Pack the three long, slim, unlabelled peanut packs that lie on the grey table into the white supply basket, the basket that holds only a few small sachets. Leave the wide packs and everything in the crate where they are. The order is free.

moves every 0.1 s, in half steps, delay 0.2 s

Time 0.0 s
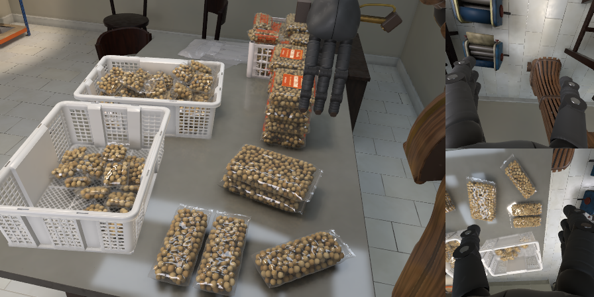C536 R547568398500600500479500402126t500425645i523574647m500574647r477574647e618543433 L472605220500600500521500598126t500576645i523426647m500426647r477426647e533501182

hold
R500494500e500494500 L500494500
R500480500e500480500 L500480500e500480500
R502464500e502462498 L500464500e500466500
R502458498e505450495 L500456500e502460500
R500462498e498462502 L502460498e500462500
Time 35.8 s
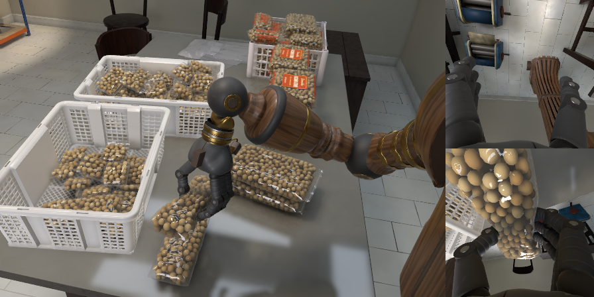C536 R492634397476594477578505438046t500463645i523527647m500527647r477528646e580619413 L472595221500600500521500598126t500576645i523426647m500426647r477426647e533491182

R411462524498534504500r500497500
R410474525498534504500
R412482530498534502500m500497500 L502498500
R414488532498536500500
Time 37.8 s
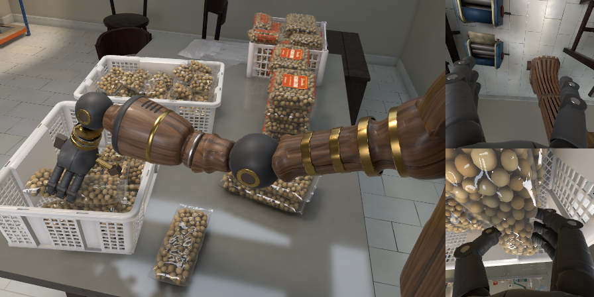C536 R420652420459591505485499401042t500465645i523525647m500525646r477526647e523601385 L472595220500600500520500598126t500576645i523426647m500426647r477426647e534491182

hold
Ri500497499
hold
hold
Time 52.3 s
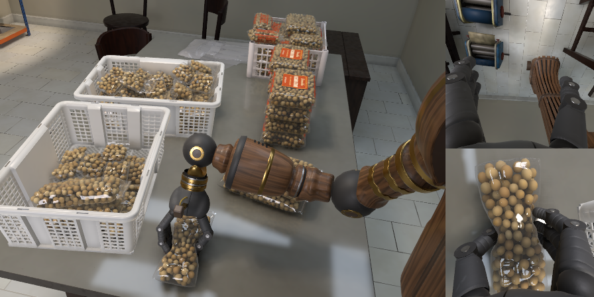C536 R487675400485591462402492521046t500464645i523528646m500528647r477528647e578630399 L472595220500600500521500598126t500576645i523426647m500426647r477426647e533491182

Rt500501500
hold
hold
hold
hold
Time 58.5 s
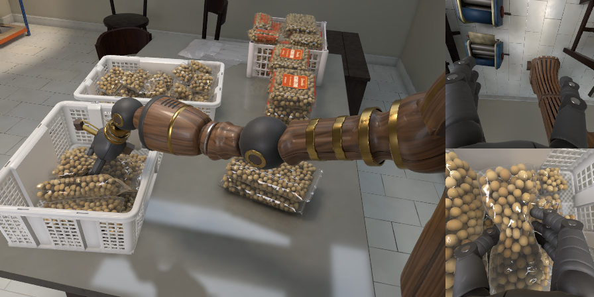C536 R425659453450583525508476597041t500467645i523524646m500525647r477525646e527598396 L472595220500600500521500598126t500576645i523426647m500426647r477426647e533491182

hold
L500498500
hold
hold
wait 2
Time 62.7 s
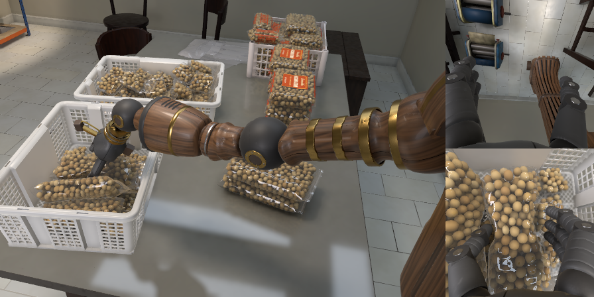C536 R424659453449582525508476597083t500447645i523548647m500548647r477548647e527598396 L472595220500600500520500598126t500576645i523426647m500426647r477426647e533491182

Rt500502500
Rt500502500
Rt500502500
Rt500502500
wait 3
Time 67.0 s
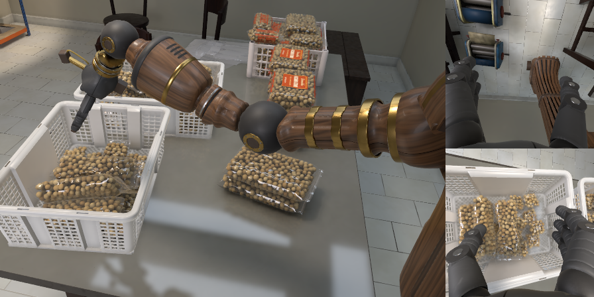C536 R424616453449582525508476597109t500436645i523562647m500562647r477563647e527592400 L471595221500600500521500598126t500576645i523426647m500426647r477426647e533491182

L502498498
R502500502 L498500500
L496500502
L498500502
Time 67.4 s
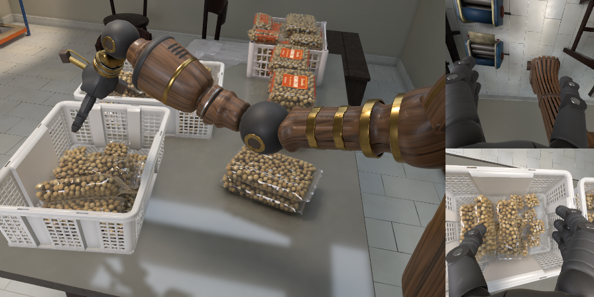C536 R425615453449582525508476597109t500436645i523562647m500562647r477563647e527592400 L472595220500600500521500598126t500576645i523426647m500426647r477426647e533491182

hold
R502498500
hold
R500498498
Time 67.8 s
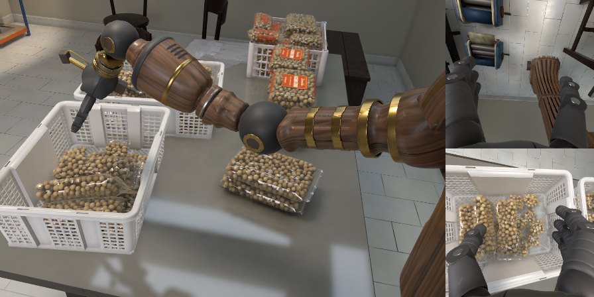C536 R425616453449582525508476597109t500436645i523562647m500562647r477563647e527592400 L472595221500600500521500598126t500576645i523426647m500426647r477426647e533491182

hold
hold
hold
R502498500
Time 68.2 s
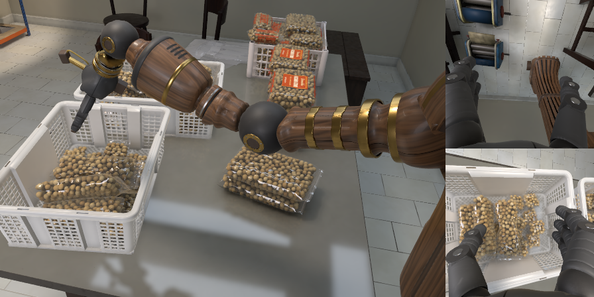C536 R425616453449582525508476597109t500436645i523562647m500562647r477563647e527592400 L471595221500600500521500598126t500576645i523426647m500426647r477426647e533491182

hold
hold
hold
hold
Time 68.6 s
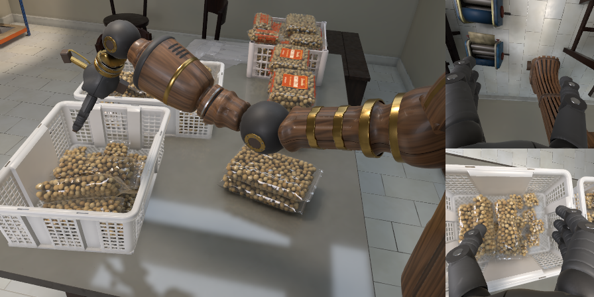C536 R425615454449582525509476597109t500436645i523562647m500562647r477563647e527592400 L472595221500600500521500598126t500576645i523426647m500426647r477426647e533491182

hold
hold
hold
L500500500
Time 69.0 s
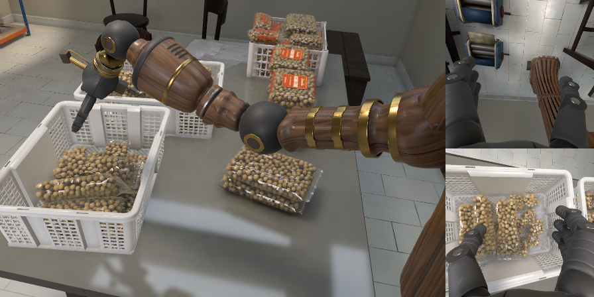C536 R425616453449582525508476597109t500436645i523562647m500562647r477563647e527592400 L472595221500600500521500598126t500576645i523426647m500426647r477426647e533491182

hold
hold
L500498500
hold
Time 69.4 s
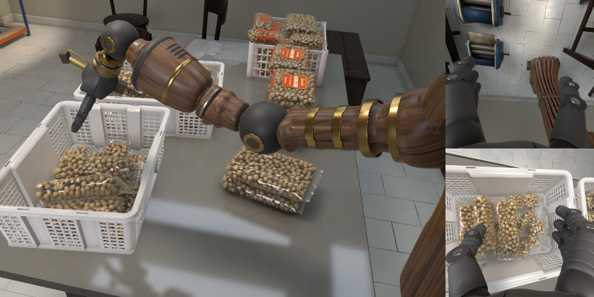C536 R425616453449582525508476597109t500436645i523562647m500562647r477563647e527592400 L472595220500600500521500598126t500576645i523426647m500426647r477426647e533491182

hold
hold
hold
R502496498
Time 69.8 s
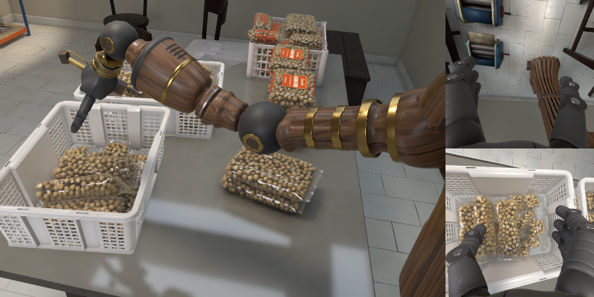C536 R424616453449582525508476597109t500436645i523562647m500562647r477563647e527592400 L472595220500600500520500598126t500576645i523426647m500426647r477426647e534491182

R502500502 L500500502
R500502504 L498500502
hold
hold
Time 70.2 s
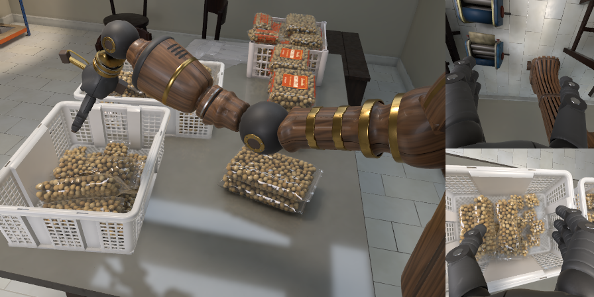C536 R425616453449582525508476597109t500436645i523562647m500562647r477563647e527592400 L472595221500600500521500598126t500576645i523426647m500426647r477426647e533491183

hold
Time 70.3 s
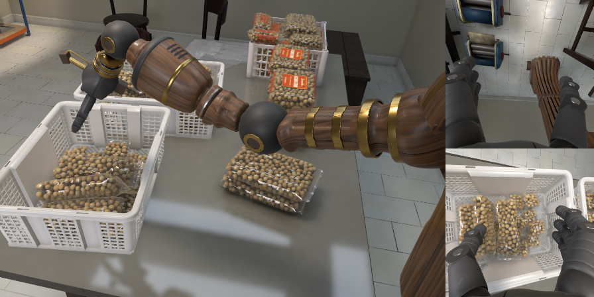C536 R425616454449582525508476597109t500436645i523562647m500562647r477563647e527592400 L471595221500600500521500598126t500576645i523426647m500426647r477426647e533490183

hold
hold
hold
R498500498 L502500498
R497500496 L502500496
hold
R500498498
hold
hold
R502500502
hold
R502498500
done
